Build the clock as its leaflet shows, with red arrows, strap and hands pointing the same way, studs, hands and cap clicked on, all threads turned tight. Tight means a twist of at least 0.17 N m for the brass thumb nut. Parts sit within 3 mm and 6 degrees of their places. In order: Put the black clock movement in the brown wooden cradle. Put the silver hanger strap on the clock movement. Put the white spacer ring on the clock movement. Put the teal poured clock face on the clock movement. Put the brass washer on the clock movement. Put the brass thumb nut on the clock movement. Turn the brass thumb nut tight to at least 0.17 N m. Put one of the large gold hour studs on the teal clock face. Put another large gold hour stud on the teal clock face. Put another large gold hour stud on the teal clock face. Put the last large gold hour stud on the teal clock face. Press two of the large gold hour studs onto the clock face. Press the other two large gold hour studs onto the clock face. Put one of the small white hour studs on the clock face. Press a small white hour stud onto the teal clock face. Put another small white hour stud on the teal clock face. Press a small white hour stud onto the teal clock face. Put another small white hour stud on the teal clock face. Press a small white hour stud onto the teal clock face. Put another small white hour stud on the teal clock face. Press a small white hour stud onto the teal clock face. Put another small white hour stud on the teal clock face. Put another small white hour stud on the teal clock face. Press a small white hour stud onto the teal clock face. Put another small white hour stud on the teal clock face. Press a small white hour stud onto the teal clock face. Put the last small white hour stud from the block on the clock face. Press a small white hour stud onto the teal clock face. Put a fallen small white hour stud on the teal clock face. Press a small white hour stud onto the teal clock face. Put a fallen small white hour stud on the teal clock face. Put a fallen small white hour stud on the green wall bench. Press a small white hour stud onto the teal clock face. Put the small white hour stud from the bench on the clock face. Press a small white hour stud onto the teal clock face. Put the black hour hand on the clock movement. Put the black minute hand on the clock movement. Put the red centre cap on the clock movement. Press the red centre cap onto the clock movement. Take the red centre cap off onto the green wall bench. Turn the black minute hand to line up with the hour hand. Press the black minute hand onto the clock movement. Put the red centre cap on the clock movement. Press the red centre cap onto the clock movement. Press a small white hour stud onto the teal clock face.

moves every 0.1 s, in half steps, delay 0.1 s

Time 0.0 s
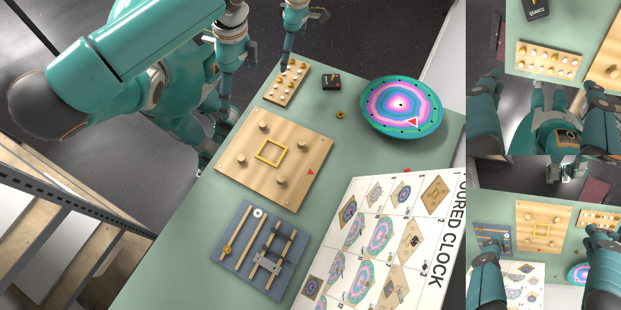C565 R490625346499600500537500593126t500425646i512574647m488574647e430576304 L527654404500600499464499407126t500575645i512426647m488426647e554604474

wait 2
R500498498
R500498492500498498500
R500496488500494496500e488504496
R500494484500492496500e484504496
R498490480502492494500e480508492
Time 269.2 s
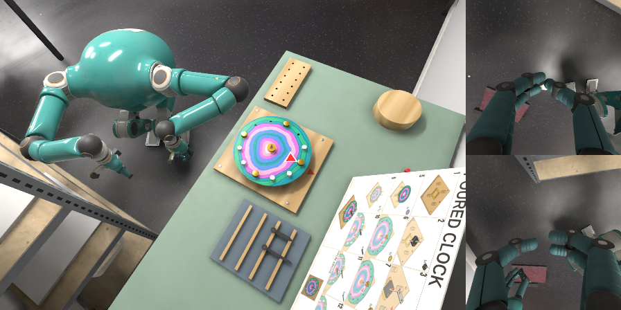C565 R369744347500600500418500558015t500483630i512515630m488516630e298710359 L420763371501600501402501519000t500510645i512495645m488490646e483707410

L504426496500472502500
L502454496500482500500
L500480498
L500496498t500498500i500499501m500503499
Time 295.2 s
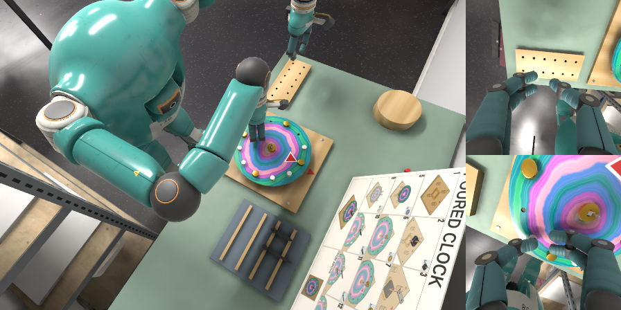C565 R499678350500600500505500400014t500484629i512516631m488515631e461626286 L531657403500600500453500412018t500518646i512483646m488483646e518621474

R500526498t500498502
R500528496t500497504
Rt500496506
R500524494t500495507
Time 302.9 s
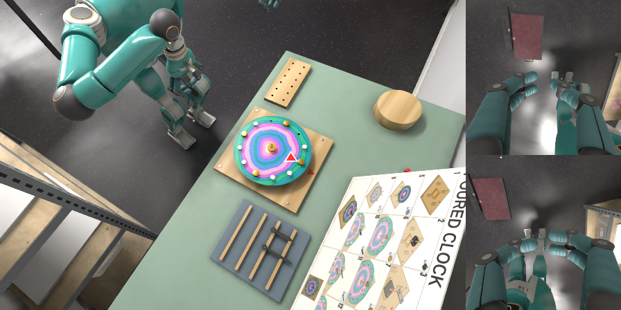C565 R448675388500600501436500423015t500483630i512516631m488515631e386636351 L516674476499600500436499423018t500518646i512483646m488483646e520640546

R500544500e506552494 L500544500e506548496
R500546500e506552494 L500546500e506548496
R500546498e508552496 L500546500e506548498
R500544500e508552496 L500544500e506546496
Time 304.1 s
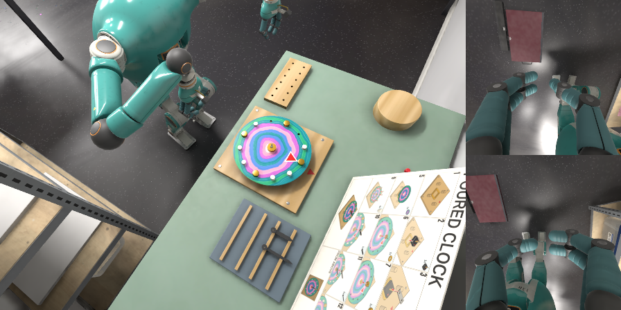C565 R449704388500600501436500423015t500483630i512516631m488515631e391670347 L516703476499600500436499423018t500518646i512483646m488483646e523671545

R500540500e508548494 L500540500e506540496
R500536500e510542494 L500536500e506538496
R500540500e510546492 L500540500e508542496
R500546498e512554492 L500544500e508548496
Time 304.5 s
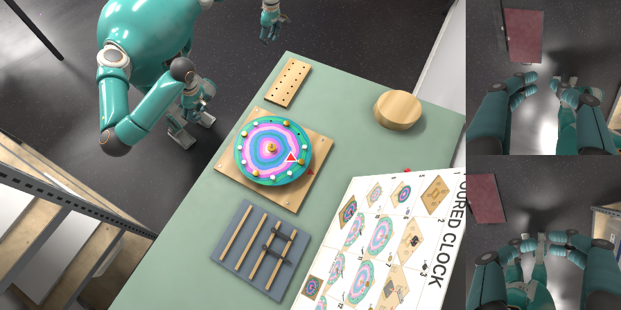C565 R448712388500600501436500423015t500483630i512516631m488515631e393680346 L516711476499600500436499423018t500518646i512483646m488483646e525679545

R502546498e514556492 L502546500e508550496
R500544500e514556492 L500544500e510550494
R500544502e514556492 L500546500e510550494
R500542500e514552492 L500542500e510546494
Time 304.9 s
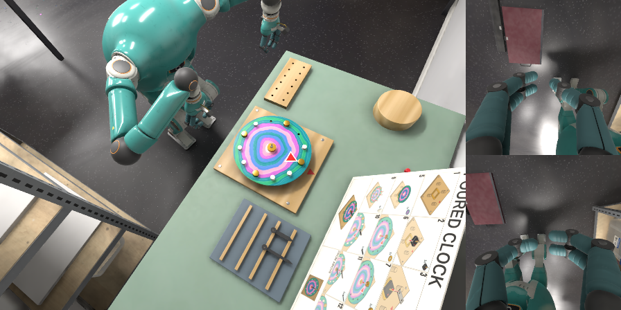C565 R449722388500600501436500423015t500483630i512516631m488515631e395692344 L516721476499600500436499423018t500518646i512483646m488483646e526690544

R500540500e516552492 L500540500e508544496
R500542500e516554492 L500542500e510548494
R500546500e514554492 L500544500e510548496
R500542500e512548492 L500542500e508546496
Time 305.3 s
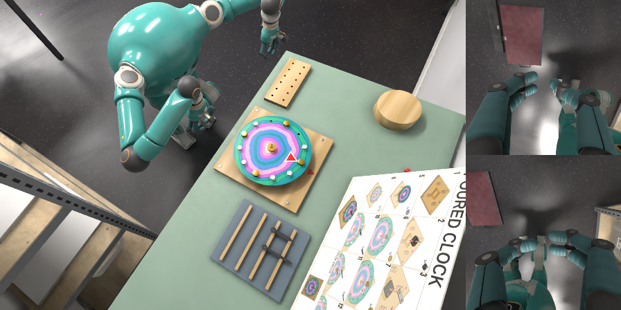C565 R449731388500600501436501423015t500483630i512516631m488515631e398704342 L516731476499600500436499423018t500518646i512483646m488483646e528701543

R500538500e510542492 L500538500e508542496
R500536500e510538492 L500538502e506540498
R498540502e510542492 L498540502e506542498
R498538502e510540492 L498538500e506540496
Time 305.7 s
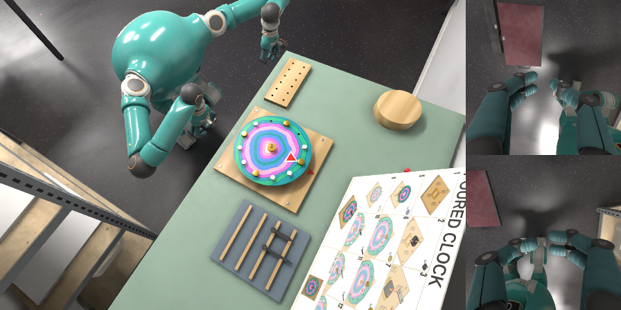C565 R449740388500600501436500423015t500483630i512516631m488515631e401714340 L516739476499600500436499423018t500518646i512483646m488483646e530710543

R500532500e510536494 L500532500e508538496
R500524500e508528496 L500524500e506530496
R500518502e504520498 L500518500500500498500e504520500
R498512502e502514498 L498512500e502512500
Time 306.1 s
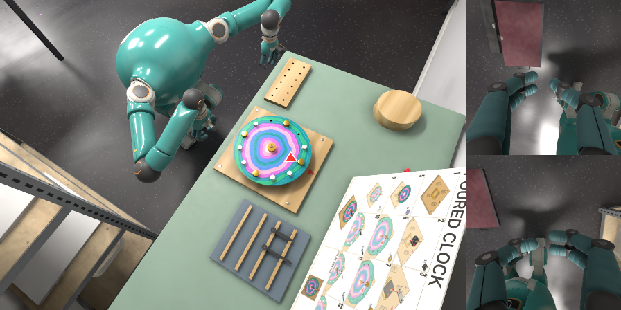C565 R448746388500600501436500423015t500483630i512516631m488515631e402721339 L516745476499600500436499423018t500518646i512483646m488483646e531718542

R498508500 Le502508498
hold
hold
hold
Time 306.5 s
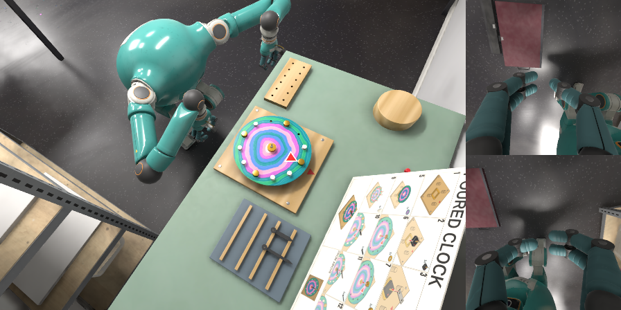C565 R448747388500600501436500423015t500483630i512516631m488515631e403723339 L516746476500600500436500423018t500518646i512483646m488483646e532720542

L500502500
R502506500 L502506502t500502500i500498500m500498500
R502524502e486498496 L506520510e481474534
R502542502e476490494 L510538518e455426567
R500546502498500498500e474490494 L510544522500500502500e425368569
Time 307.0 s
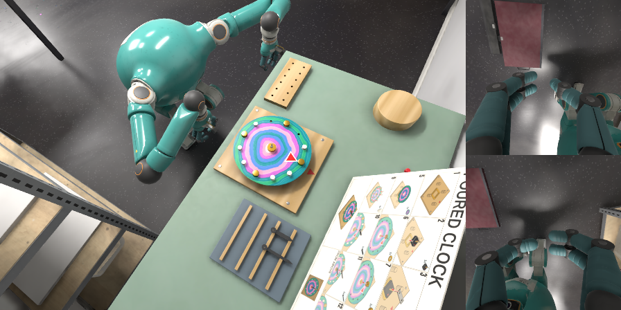C565 R449750388500600501436500423015t500483630i512516631m488515631e402723339 L516748477500600500436500423021t500520646i512482646m488482646e530718545

R500542502e482496496 L508540520e421362547
R502536502e486498498 L508536516e442406521
R502534500e488498498 L510536514
R502534500e488498498 L510536516
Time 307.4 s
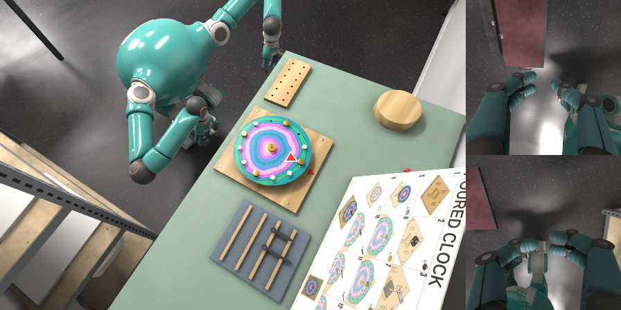C565 R449759389500600500436500423015t500483630i512516631m488515631e398722338 L518757481499600501436500424022t500520646i512481646m488481646e516694555

R502538502 L510538518
R502560504 L514562528
R504586504 L523590540
R504600504 L525602546
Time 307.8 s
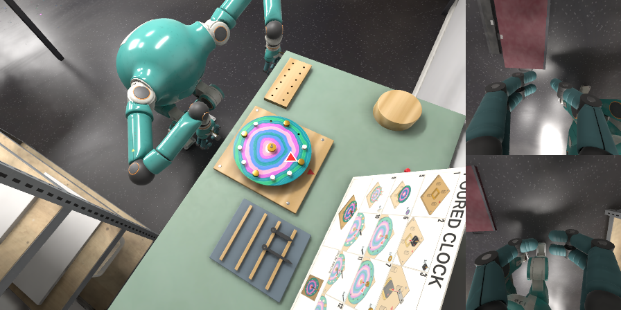C565 R449768389500600500436500423015t500483630i512516631m488515631e396724338 L521768485499600500436500424022t500520646i512481646m488481646e512689556

R504600504 L525602546
R504600504 L525604546498498498500
R504598504e494550506 L525604546
R504600504e494556510 L525604546
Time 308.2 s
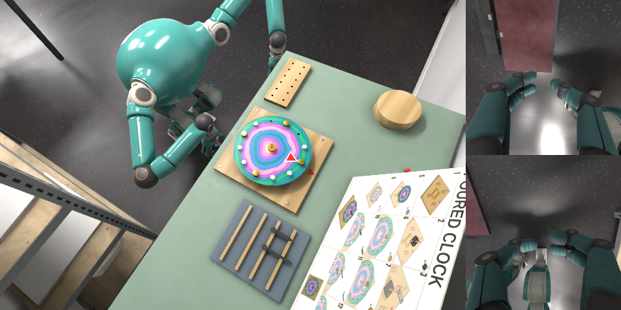C565 R450790390500600500436500423015t500483630i512516631m488515631e395737338 L527790495499600500436499423022t500520646i512481646m488481646e513690555

R504600504e494562514 L525604546
R504600504 L527602546
R502600504 L527602546
R504598504 L527604546
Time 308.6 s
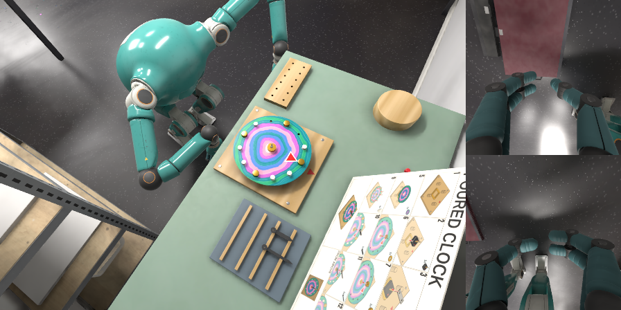C565 R451812391500600500436500423015t500483630i512516631m488515631e394749341 L533813505499600500436499423022t500520646i512481646m488481646e519701555

R504598504 L525604546
R504598504 L525602546
R502594504 L527602544
R502574502e504530516 L527604546
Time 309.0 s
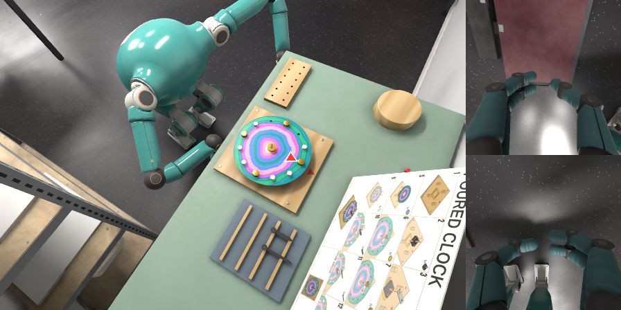C565 R451834392500600500436500423015t500483630i512516631m488515631e394761346 L538836515499600500437499423022t500520646i512481646m488481646e523717556

R502548502498498498500 L527604546
R502524500 L527598544
R500508500500500500500 L525592540e496576490
L518568530502502498500
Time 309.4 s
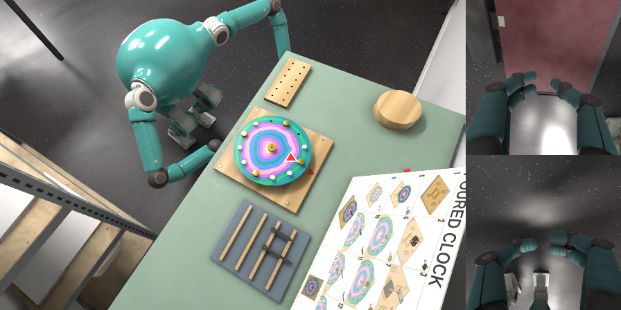C565 R452846392500600499437500423015t500483630i512516631m488515631e394766348 L544858525499600499437499423022t500520646i512481646m488481646e523736557

L514544518
R500500500 L506522510
hold
hold
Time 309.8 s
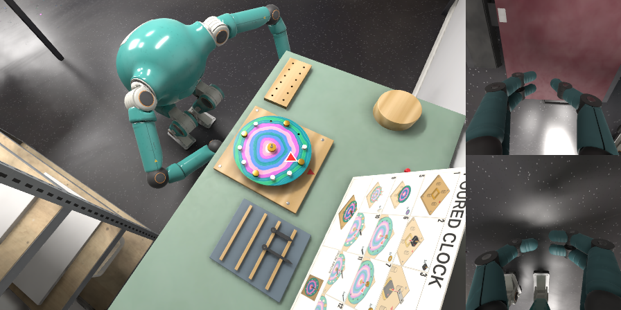C565 R452846392500600500437500423015t500483630i512516631m488515631e394766349 L547869529500600500436500423022t500520646i512481646m488481646e522746555

hold
hold
hold
L502500500
hold
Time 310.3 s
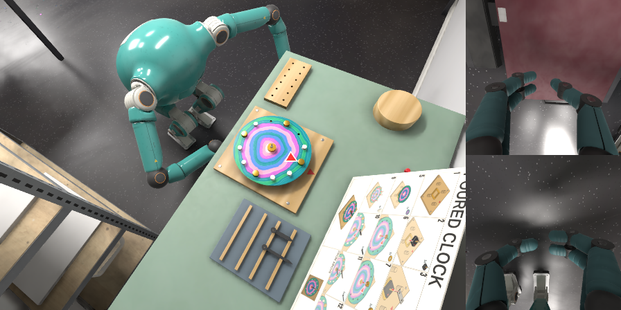C565 R452846392500600500437500423015t500483630i512516631m488515631e394766349 L547869529500600500436500423022t500520646i512481646m488481646e522745555

hold
L500500498
hold
B501500499
B507499493
B520497482
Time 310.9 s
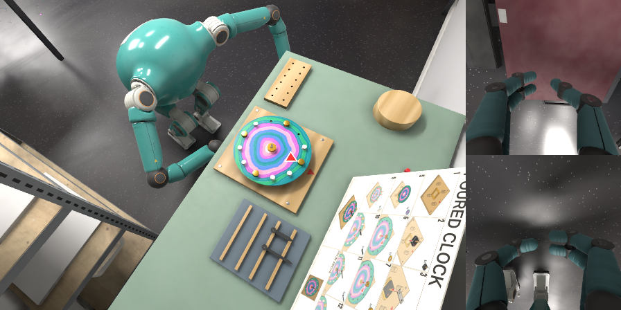C565 R452846392500600500436500423015t500483630i512516631m488515631e394766348 L547869529500600500436500423022t500520646i512481646m488481646e522746555

B535495468
B547493457
B555491450
B557490447
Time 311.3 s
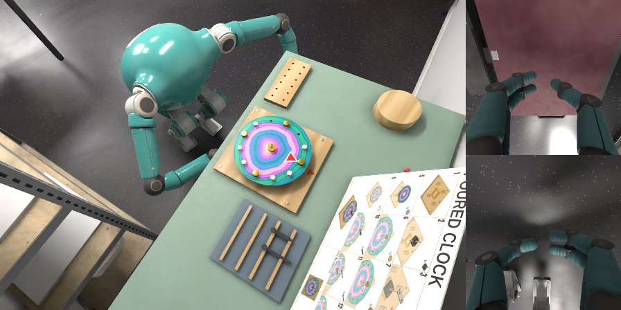C565 R452846377500600499430500429015t500483630i512516631m488515631e391766338 L559869505500600500430500429022t500520646i512481646m488481646e536746533

B554491449
B547493456
B536494467
B522496479
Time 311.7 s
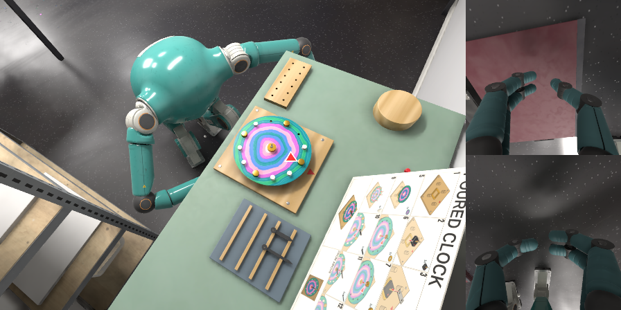C565 R449846350500600500420500440015t500483630i512516631m488515631e383766321 L574869461500600500420500440022t500520646i512481646m488481646e555746492

B509499491
B510504495
B524510491
B539515484
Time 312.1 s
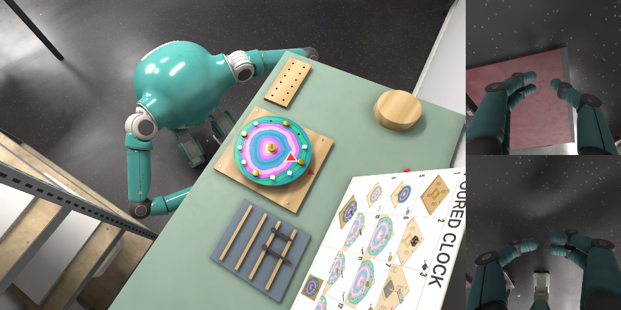C565 R448845342501600499418500443015t500483630i512516631m488515631e381766316 L578869448500600500417500444022t500520646i512481646m488481646e561746479

B548517481
B549517480
B544515482
B532511487
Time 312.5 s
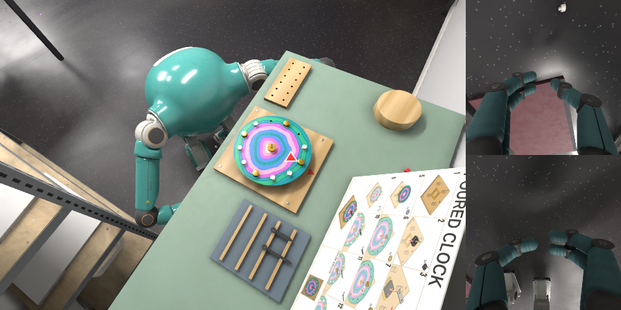C565 R458846329500600499415500448015t500483630i512516631m488515631e390766306 L593869427500600500415500448022t500520646i512481646m488481646e578746460

B515506493
hold
hold
hold
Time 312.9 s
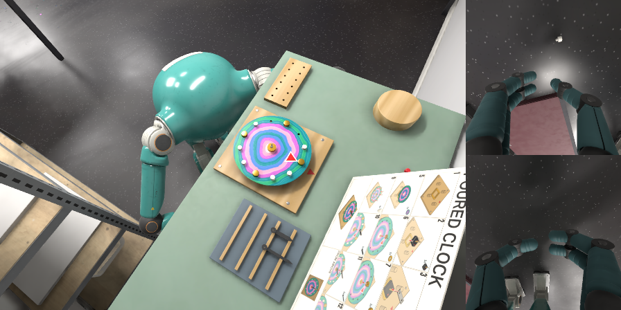C565 R463846322500600500413500450015t500483630i512516631m488515631e394766302 L600869417500600500413500450022t500520646i512481646m488481646e585746450

hold
hold
L500512488502526498500
L498524476502556498500
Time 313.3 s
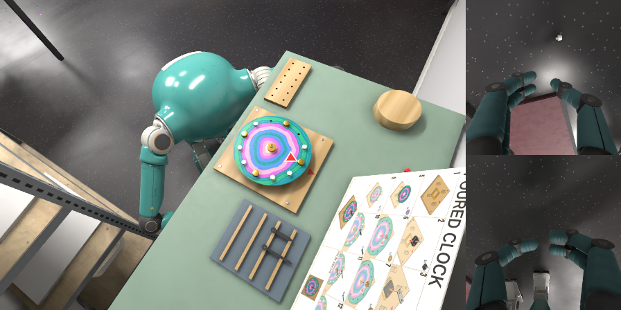C565 R462846323500600499413500450015t500483630i512516631m488515631e393766302 L600869417500600500413500450022t500520646i512481646m488481646e585746450

L496532468504574498500
L497536464506584498500
L497538460506590498500
L495538462508592498500
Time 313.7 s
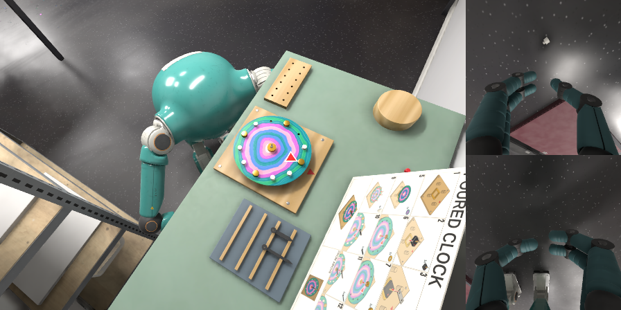C565 R462846323500600499413500450015t500483630i512516631m488515631e393766302 L599876411502600503400502499022t500520646i512481646m488481646e584753446

L495538460508592500500
L497538462508592500500
L497538462510592500500
L497536464510586500500
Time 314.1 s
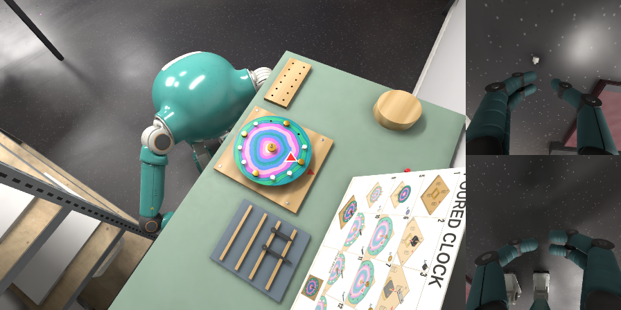C565 R463846323500600499413500450015t500483630i512516631m488515631e393766302 L599884403506600506422501562022t500520646i512481646m488481646e581763437

L498530470508568502500
L500520480506548502500
L500510488504526500500
hold
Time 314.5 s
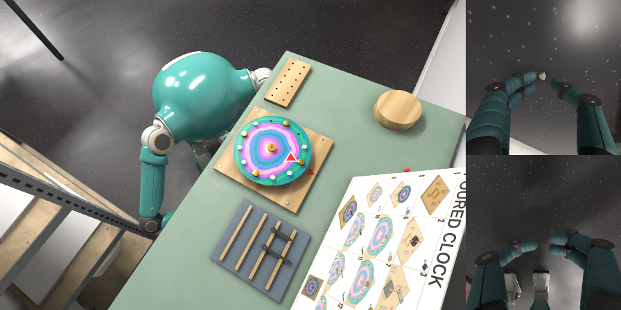C565 R463846323500600499413500450015t500483630i512516631m488515631e393766302 L598891397509599509463495593022t500520646i512481646m488481646e577770429

hold
hold
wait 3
L500500502
hold
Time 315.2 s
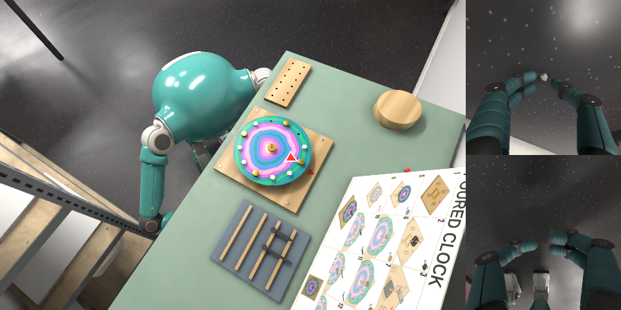C565 R463846323500600499413500450015t500483630i512516631m488515631e393766302 L598891396509599509467494594022t500520646i512481646m488481646e577770428

hold
hold
L498512502500502500500
L498524504500504500500
L498526504500504500500
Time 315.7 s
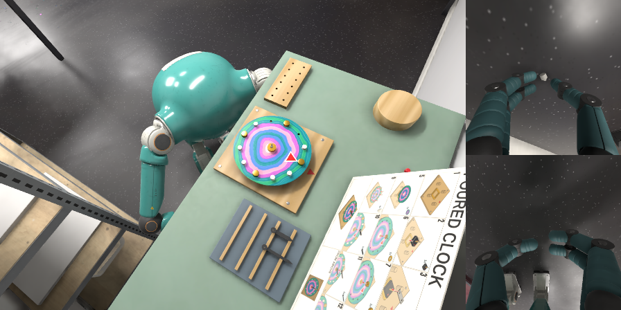C565 R462846323500600499413500450015t500483630i512516631m488515631e393766302 L598892397510599509467495594022t500520646i512481646m488481646e576771428

L500524502
L502520500
L500518498
hold
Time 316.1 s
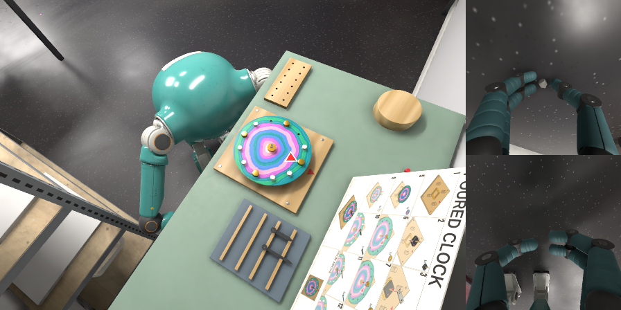C565 R462846323500600499413500450015t500483630i512516631m488515631e393766302 L598897397509599509469494595022t500520646i512481646m488481646e573775426

hold
Li500497502
hold
Li500496502
Li500496503
Li500495503
L498506504
L498506504i500494503
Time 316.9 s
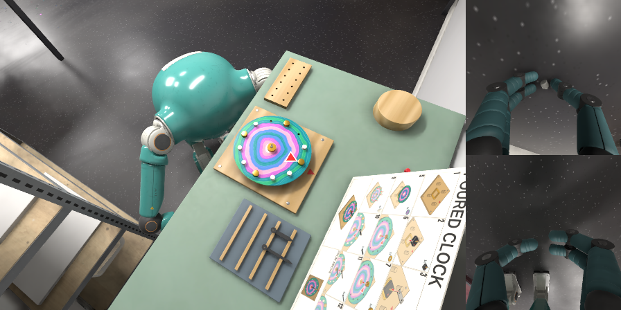C565 R462846323500600499413500450015t500483630i512516631m488515631e393766302 L598898397510599508469495595021t500520646i512484646m488481646e573776425

Li500493503
L496504504
L496502502i500492503
hold
hold
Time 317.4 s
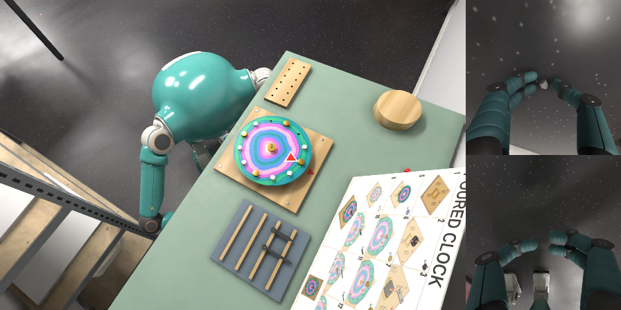C565 R463846323500600499413500450015t500483630i512516631m488515631e393766302 L598897397510599509469495595022t500520646i512482647m488481646e573776426

Li500493502
Li500492502
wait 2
Lt500494500i500503501m500504500
Li500505500
Lt500494500i500505500m500504500
Lt500494500i500506500m500505500
Lt500494500
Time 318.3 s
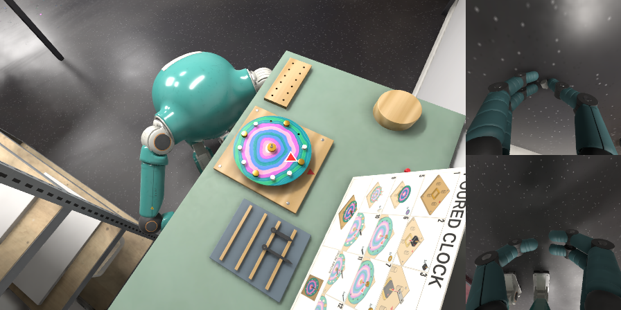C565 R462846323500600499413500450015t500483630i512516631m488515631e393766302 L598897396510599508469495595013t500515646i512484647m488484646e573776425

Lt500494500i500506500m500505500
Lt500494499i500506499m500505500
Lt500499499i500507499m500502500
Li500506500m500500499
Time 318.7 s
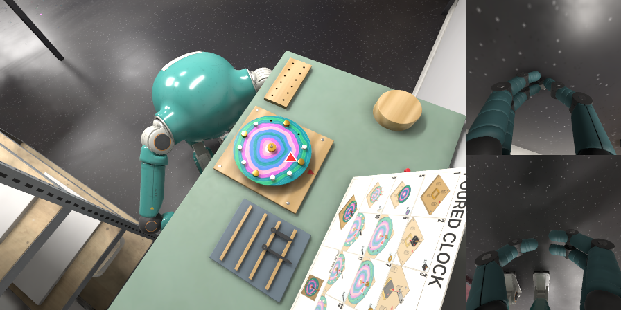C565 R462846323500600499413500450015t500483630i512516631m488515631e393766302 L598897396510599508468495595003t500509646i512488647m488488647e573776425

Li500505500
Lt500497499i500500499m500503499
Lt500494498i500502498m500506499
Lt500494498
